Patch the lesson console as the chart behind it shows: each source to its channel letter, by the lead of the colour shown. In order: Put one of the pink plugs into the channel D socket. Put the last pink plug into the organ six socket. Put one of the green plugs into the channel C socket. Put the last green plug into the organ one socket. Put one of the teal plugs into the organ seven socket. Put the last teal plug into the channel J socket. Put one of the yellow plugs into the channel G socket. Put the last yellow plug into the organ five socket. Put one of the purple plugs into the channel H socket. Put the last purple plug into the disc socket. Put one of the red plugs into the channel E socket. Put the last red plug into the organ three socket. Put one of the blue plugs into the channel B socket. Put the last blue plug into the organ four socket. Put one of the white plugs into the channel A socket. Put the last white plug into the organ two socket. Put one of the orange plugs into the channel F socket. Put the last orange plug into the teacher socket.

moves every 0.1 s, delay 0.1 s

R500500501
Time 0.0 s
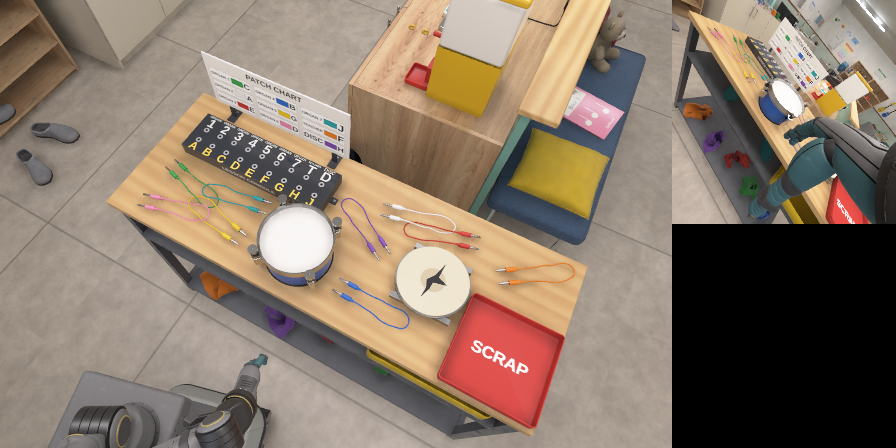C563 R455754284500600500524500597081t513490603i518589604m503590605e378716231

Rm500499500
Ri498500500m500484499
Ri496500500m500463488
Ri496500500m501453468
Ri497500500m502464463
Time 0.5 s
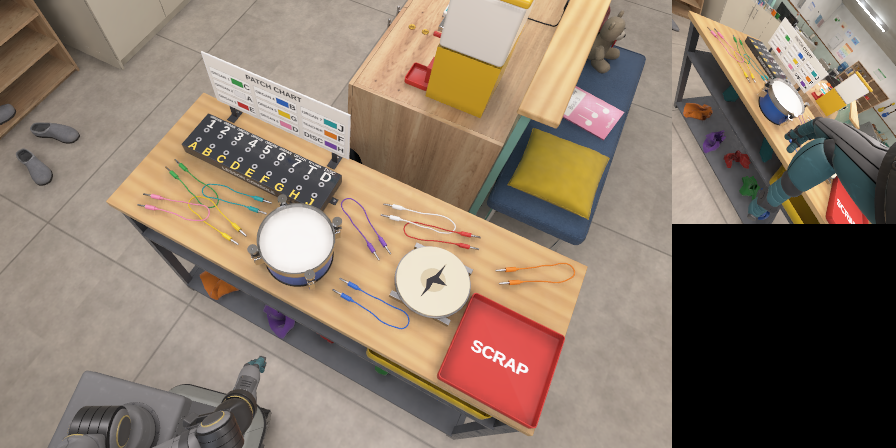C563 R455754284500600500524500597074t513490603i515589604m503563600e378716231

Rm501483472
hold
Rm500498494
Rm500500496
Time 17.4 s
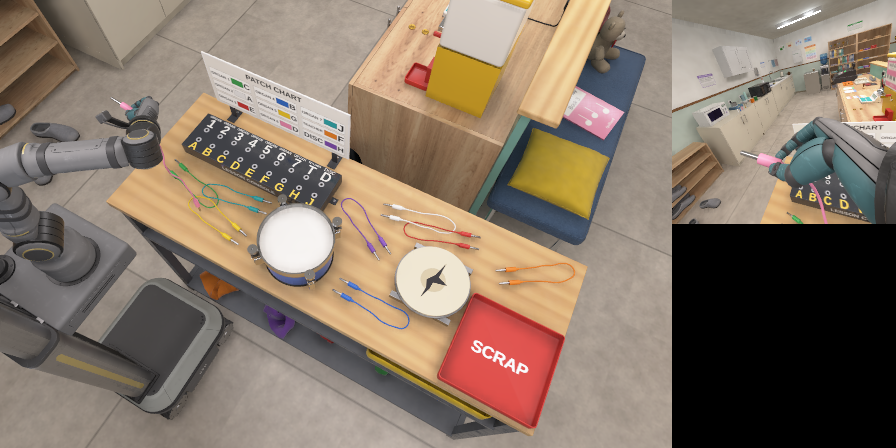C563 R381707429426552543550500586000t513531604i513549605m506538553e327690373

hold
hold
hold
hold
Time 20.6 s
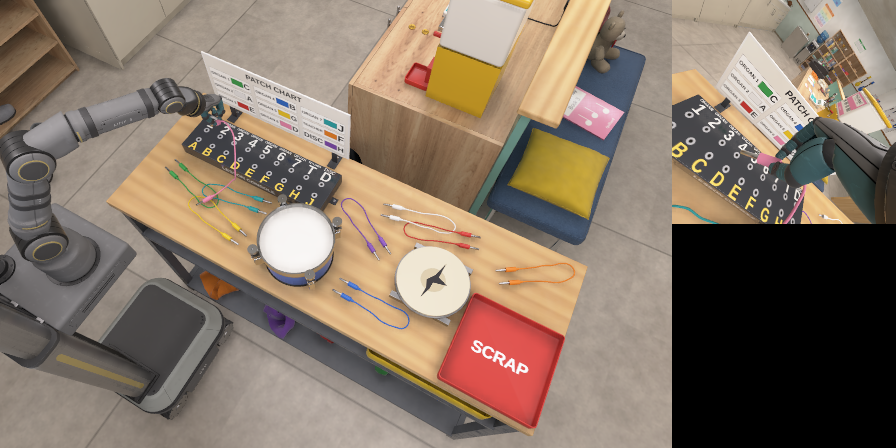C563 R418749456508599494557501582001t514531604i513549605m506538553e339696389

R510538517486505480500
R507536515485505480500
R505534513485505480500
R502532510485505480500
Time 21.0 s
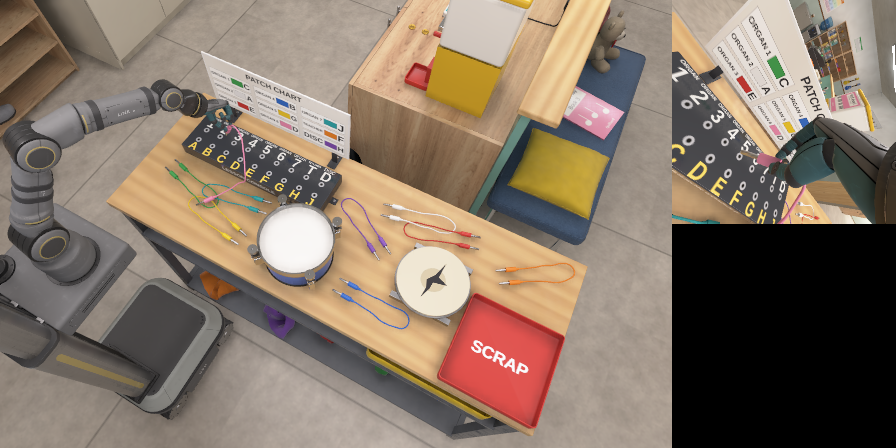C563 R422761461529593477562501579001t514531604i513549605m506538553e338699397

R501530508485505481500
R500528506485505481500
R500527505484504482500e481524538
R500528505485504483500e482527536
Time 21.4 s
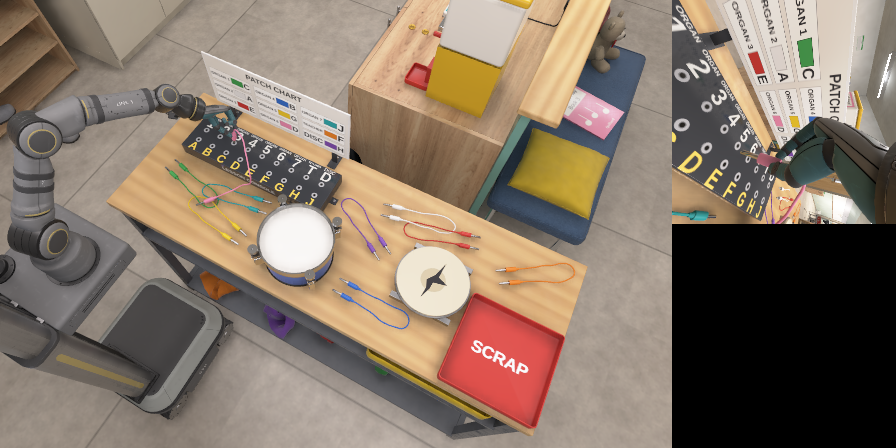C563 R423771463545580460566500575001t514531604i513549605m506538553e332704409

R500528504487504485500
R500528503490503488500
R500526502492502490500
R500524501494501494500
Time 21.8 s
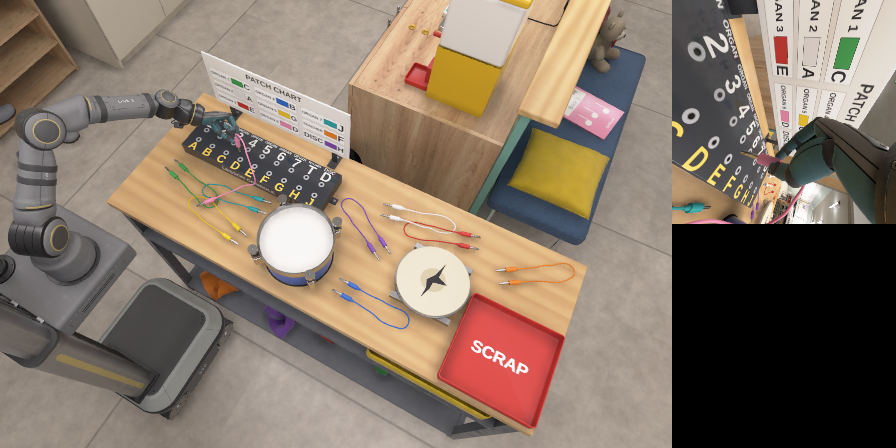C563 R423780464555565448569500572001t514531604i513549605m506538553e327713420

R500521500496501496500
R500515500
hold
hold
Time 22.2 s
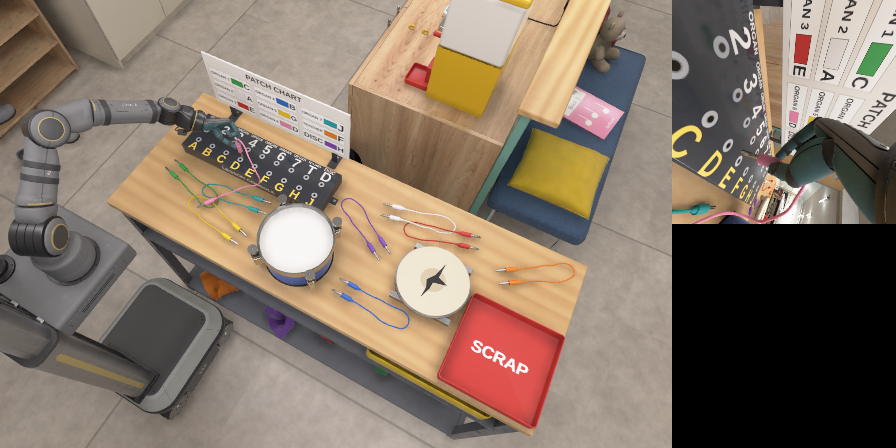C563 R423786464557560444570500572001t514531604i513549605m506538553e325719426

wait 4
R501499499
hold
hold
R497503499
R494506500
R494509501
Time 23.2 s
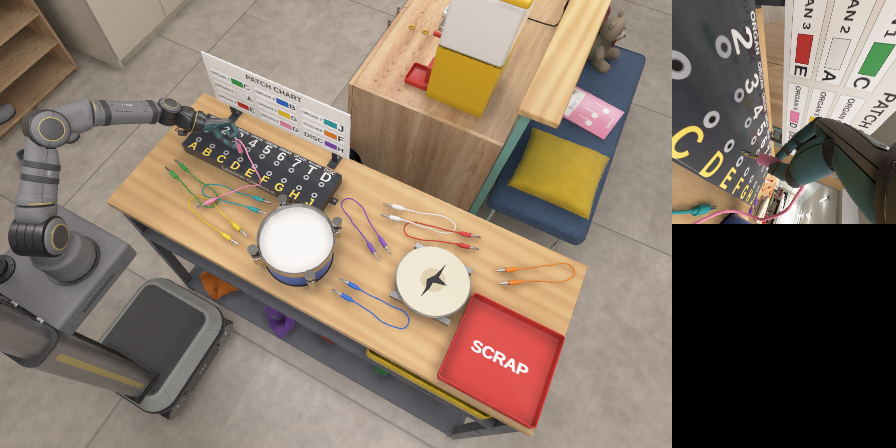C563 R423786464557560444570500572001t514531604i513549605m506538553e325719426

R495509501
R498509500
R499508500
hold
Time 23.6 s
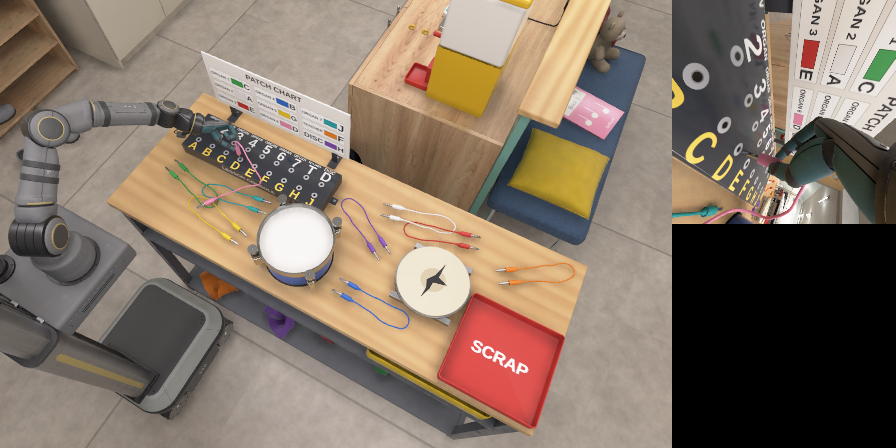C563 R421789464557560444570500572001t514531604i513549605m506538553e324721427

hold
hold
hold
R501497499
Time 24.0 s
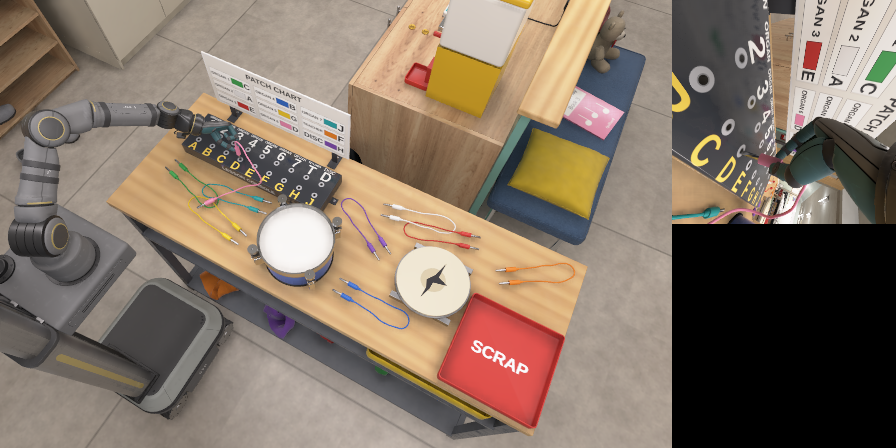C563 R421790464557560444570500572000t513531604i513549605m506538553e323721427

R501492499
R501491499
hold
hold
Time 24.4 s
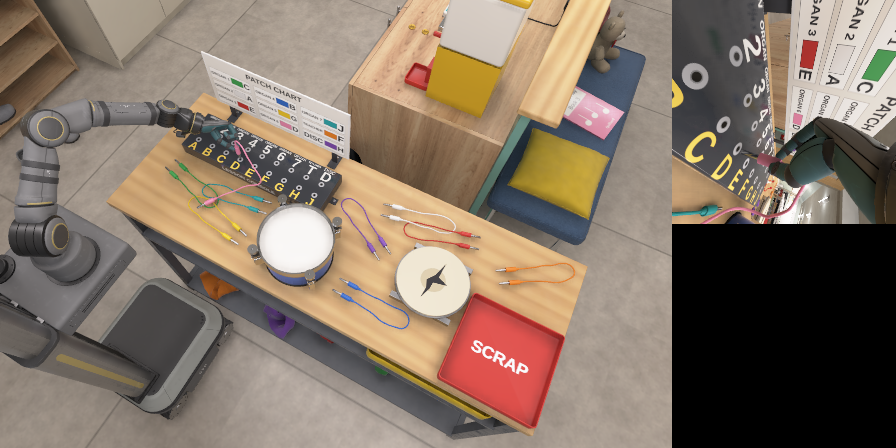C563 R421788464557560444570500572000t514531604i513549605m506538553e324720427

hold
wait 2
R499503501
R499506501
R499509501
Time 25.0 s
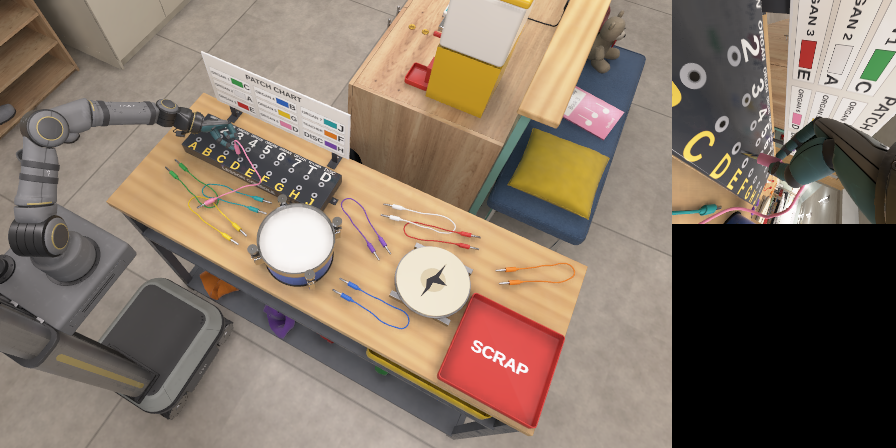C563 R421788464557560444570500572000t514531604i513549605m506538553e324720426

R500509501
R500506500
hold
hold
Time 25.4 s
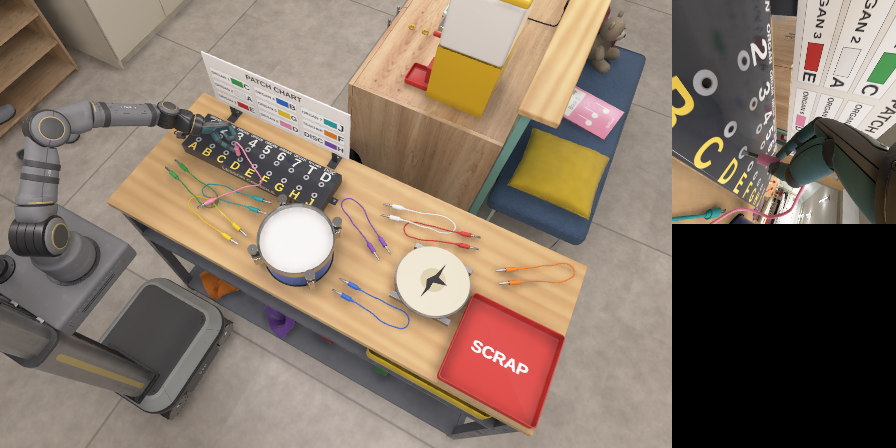C563 R420791464557560444570500572000t514531604i513549605m506538553e323722427

hold
R502501498503500503500
R504503496505500505500
R504506496
R503509497
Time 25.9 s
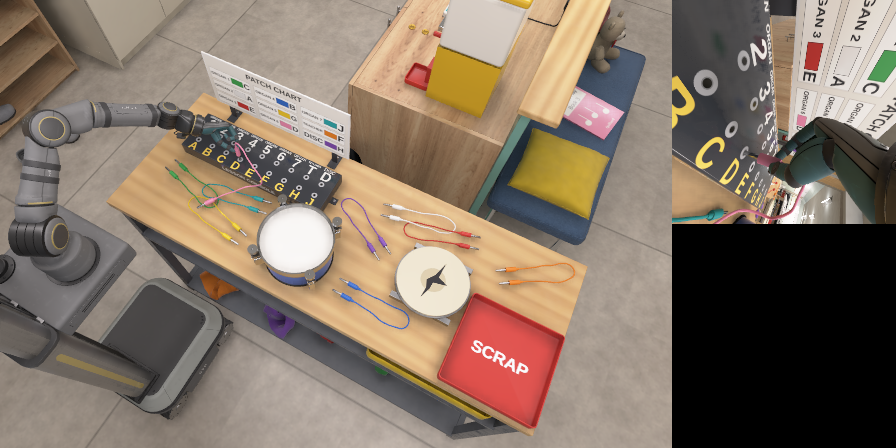C563 R420791464556563446570500572000t514531604i513549605m506538553e324721427

R501508499t502523490i505476488
R500507499
hold
R501503499t502518493i503482492
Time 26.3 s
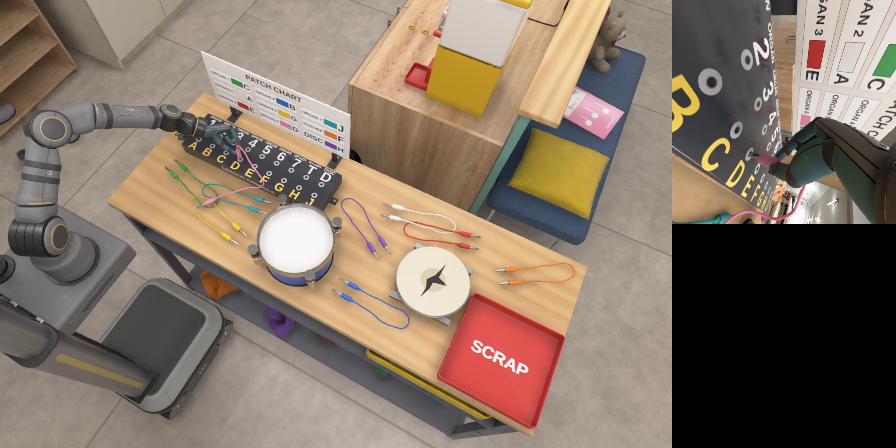C563 R421793464555565447570500572001t513531604i513549605m506538553e325721427

Rt501506498i501494498
Rt500499500i498500500
Ri494503500
Rt500498500i497503500
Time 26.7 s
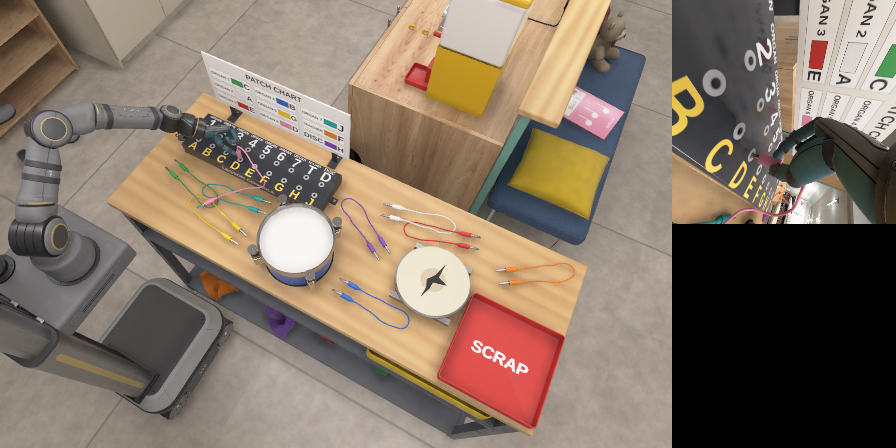C563 R421794464555565447570500572001t512530604i516549605m506538553e325722427

Rt501498500i499503500
Rt501497500i500503500
Ri500503500
R501499500501500501500t500497500i500502500m500500501
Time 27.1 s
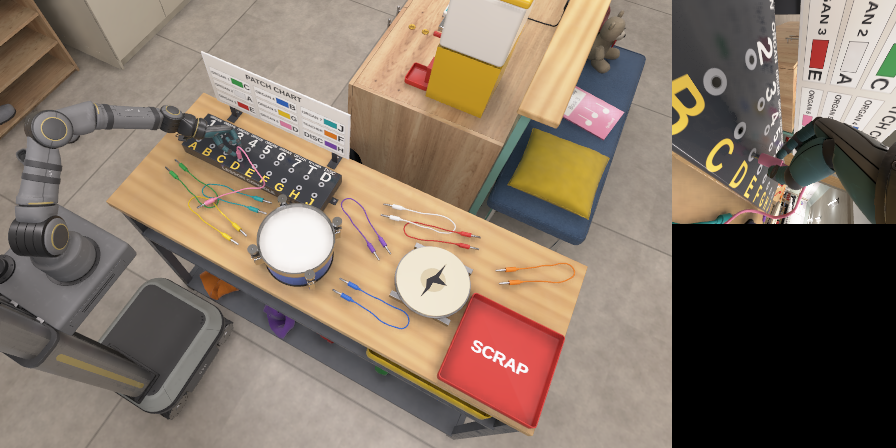C563 R421794463555565447570500572006t513527604i513553605m506538553e325722427

R501496499506500506500m500499505
R502492498511500512500
R503488497515500516500m500500505
R504487496517500518500m500500502
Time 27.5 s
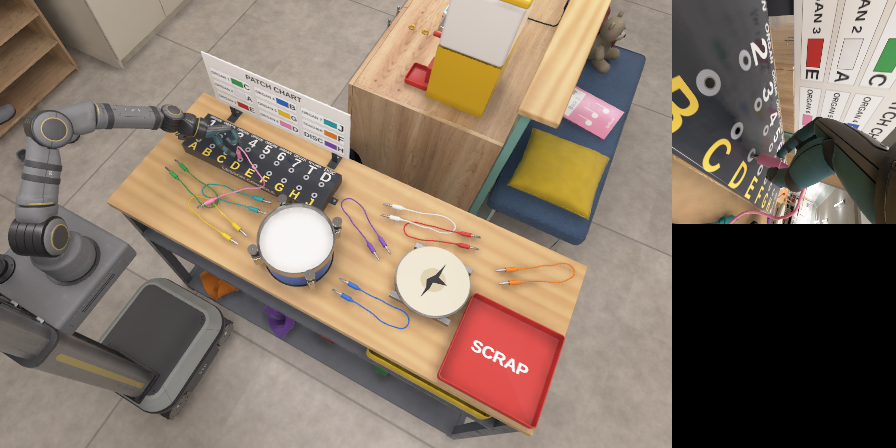C563 R421794463551570450570500572009t513524604i513555605m506537556e327719425

R504489497517500517500m499500502
R503493497517500516500m499500502
R503496498516500515500
R503497498515500515500m500500502
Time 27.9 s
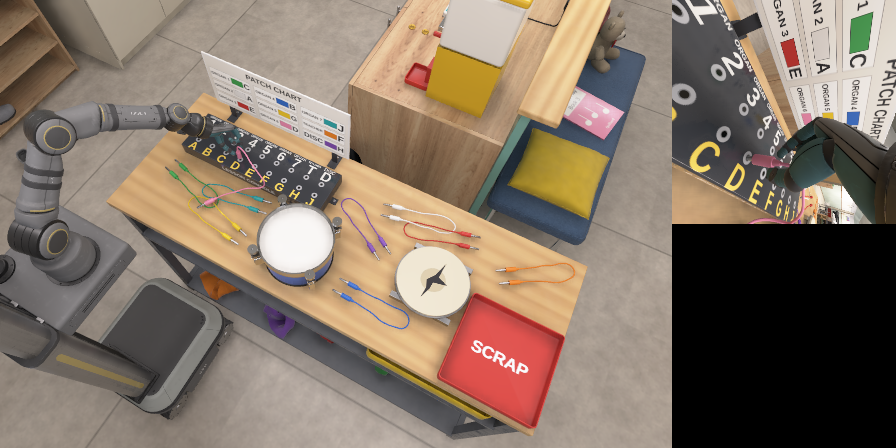C563 R422791463536586465570500572009t513524604i513555605m505537559e336710415

R503497498515500515500m500500502
R503498498515500515500t500502500m500500502
R502498498515500515500t500504500i500497500
R503498498514499515500
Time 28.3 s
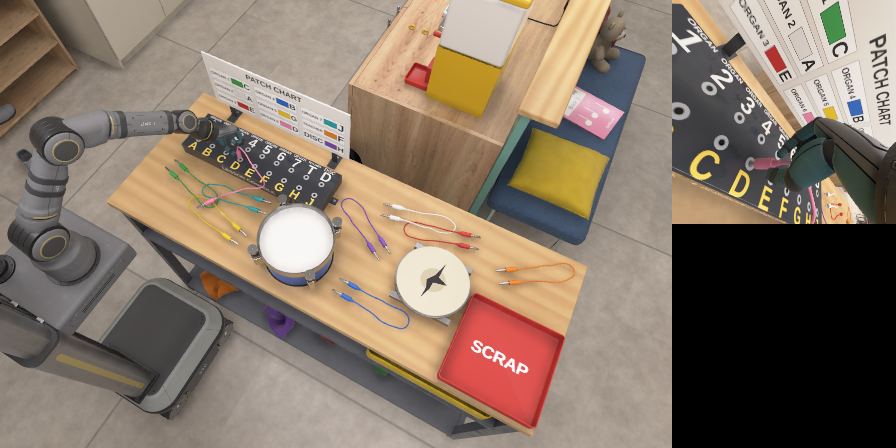C563 R422791462521596480570500571009t513524604i513555605m505537561e344707406

R502498499511499511500t500503500
Rt500503500i500497500
Rt500503500i500497500
R500501500i500497500
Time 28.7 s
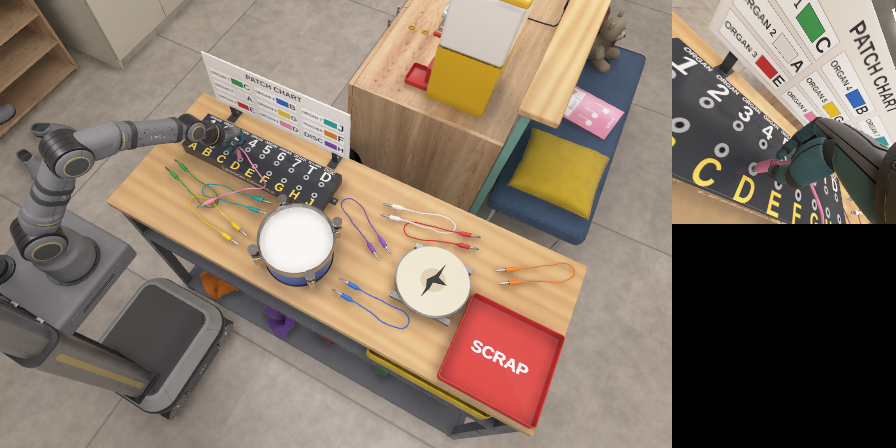C563 R422790462508599493569500572003t513529604i513552605m505537562e352707398

R500505499
R500510500t501510497i502490497m500500499
R500514500t502519492i503482492m500500497
R500518500t503524488i505477488
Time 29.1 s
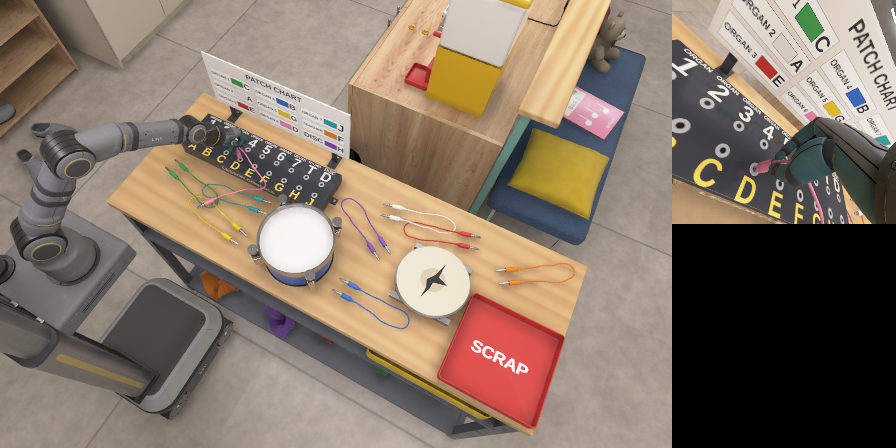C563 R422791462507600494569499572000t513531604i514548605m505537561e352707398

R500521499i503478488m500500497
R500524499
R501521499m500500498
Rt503523489i504479489m500500498
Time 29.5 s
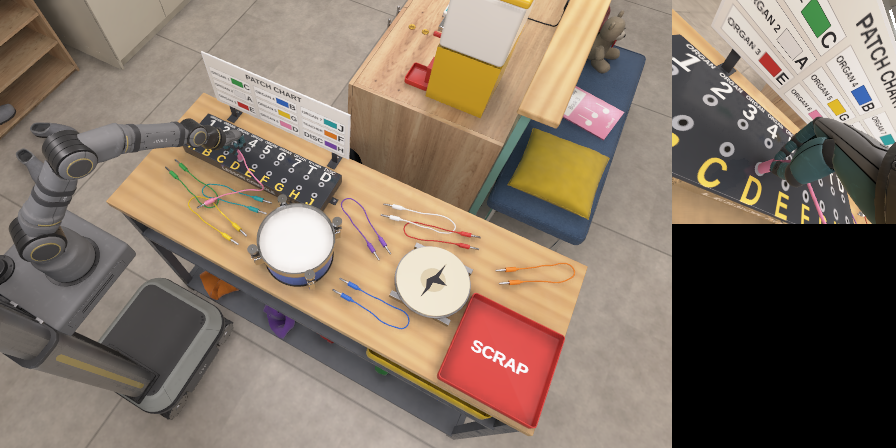C563 R422795463508600494569499572000t513533603i514546604m505537558e353708399

hold
Rm500500498
hold
Rm500500498
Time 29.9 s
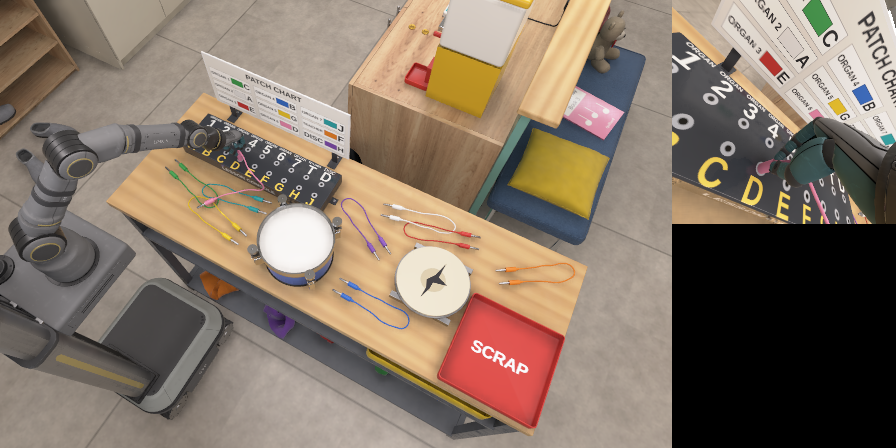C563 R422795463509599495569498572000t513533603i514546604m505537556e353708399

hold
hold
hold
R501506499
R501500499i504480490m500500499
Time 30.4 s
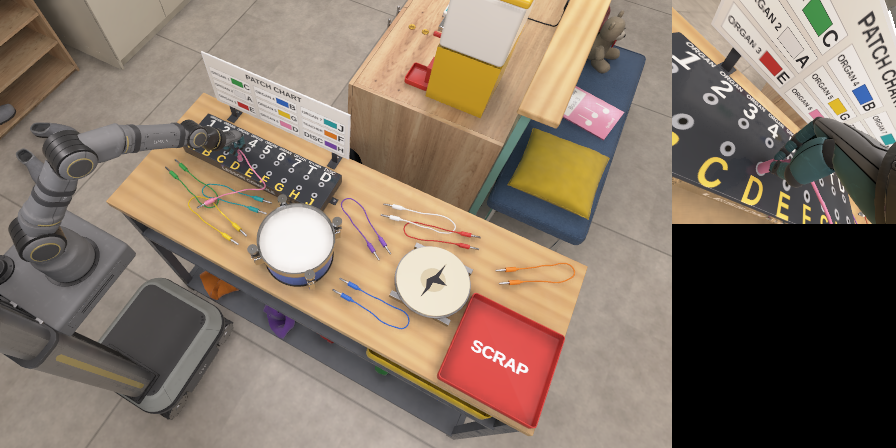C563 R422795463508599495569498572000t513533603i514546604m505537554e353709399

R501498499t501515494i502486494m500500501
R501497499t500501499i500500499m500500502
R501495499t499490501i499509501m500500505
R501491499t499488501i499511501m500499504
